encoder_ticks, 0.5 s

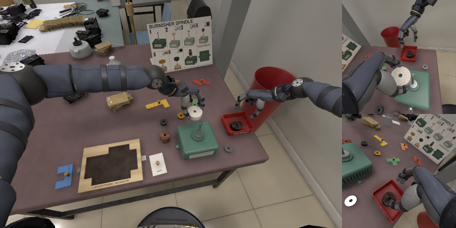R joints 73 56 -98 69 130 -44 -45, 577 -324 137, -18 21 -96, 77 64 0, 58, tips 15 10 124, 24 83 125, 6 84 125, -10 40 66, -21 39 59. L joints 83 24 -101 92 89 -33 30, 504 -78 221, -31 -30 -90, -70 71 0, 49, tips 15 -15 124, 24 -79 125, 6 -79 125, -10 -42 56, -22 -42 51. Torso joints 794. Base. Head 2 53. Camera 124 2 711, 60 2 -80, 3 -100 0
2876,2689,936,2831,3528,1545,1532,58,15,10,124,24,83,125,6,84,125,-10,40,66,-21,39,59,2989,2318,900,3097,3058,1673,2384,49,15,-15,124,24,-79,125,6,-79,125,-10,-42,56,-22,-42,51,794,0,0,2048,2065,2655

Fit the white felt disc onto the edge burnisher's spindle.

2877,2689,936,2832,3527,1545,1533,58,15,10,124,24,84,125,6,83,125,-10,40,66,-22,39,59,2993,2287,884,3135,2960,1682,2511,34,16,-33,121,23,-69,124,6,-70,124,-11,-42,57,-22,-42,51,794,0,0,2048,2065,2653
